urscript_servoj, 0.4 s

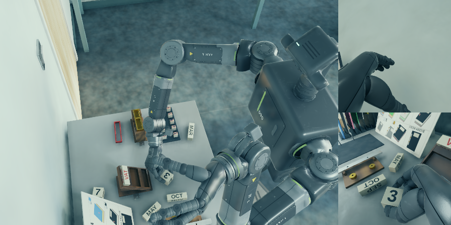R joints 81 30 -135 83 29 23 99, 398 -37 43, -45 54 -71, 77 64 0, 21, tips 15 21 124, 16 71 125, 6 44 66, -10 40 58, -21 40 53. L joints 79 22 -16 115 -7 -98 108, 508 283 751, 96 -24 11, -23 -97 -8, 96, tips 15 12 123, 21 -106 124, 4 -106 125, -13 -107 122, -28 -104 102. Torso joints 386. Base. Camera 562 520 1354, -16 -54 -82, -97 23 3
servoj([1.4053, 0.5197, -2.3549, 1.4569, 0.4989, 0.3969, 1.7356]) # right
rq_move(199) # right
set_thumb([0.015, 0.021, 0.124]) # right
set_index([0.016, 0.071, 0.125]) # right
set_middle([0.006, 0.044, 0.066]) # right
set_ring([-0.010, 0.040, 0.058]) # right
set_little([-0.021, 0.040, 0.053]) # right
servoj([1.3740, 0.3839, -0.2712, 2.0075, -0.1213, -1.7056, 1.8813]) # left
rq_move(0) # left
set_thumb([0.015, 0.012, 0.123]) # left
set_index([0.021, -0.106, 0.124]) # left
set_middle([0.004, -0.106, 0.125]) # left
set_ring([-0.013, -0.107, 0.122]) # left
set_little([-0.028, -0.104, 0.102]) # left
set_torso([0.386])
set_base([0.000, 0.000, 0.0000])

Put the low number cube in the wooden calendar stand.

servoj([1.3394, 0.7085, -2.1338, 1.6226, 0.5193, 0.2244, 1.5612]) # right
rq_move(238) # right
set_thumb([0.016, 0.039, 0.120]) # right
set_index([0.018, 0.054, 0.121]) # right
set_middle([0.007, 0.044, 0.064]) # right
set_ring([-0.010, 0.041, 0.057]) # right
set_little([-0.021, 0.041, 0.052]) # right
set_base([0.000, 0.000, 0.0001])
